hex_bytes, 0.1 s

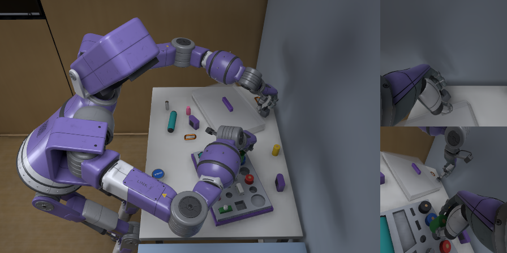R 177 1014 768, 0 100 0, 67 0 74, 29, tips 15 22 125, 24 66 125, 6 66 126, -10 42 56. L 310 1041 1023, 0 100 -1, -82 -1 -57, 46, tips 15 -16 124, 24 -77 126, 6 -77 126, -10 -40 66. Base. Camera 1141, 0 75 66, 100 0 0

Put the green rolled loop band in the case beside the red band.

7A481A8887DB800824DA480080080080080080080080080080080080078E74C8518057F273C85A800800800800800800800800800800800800800800800
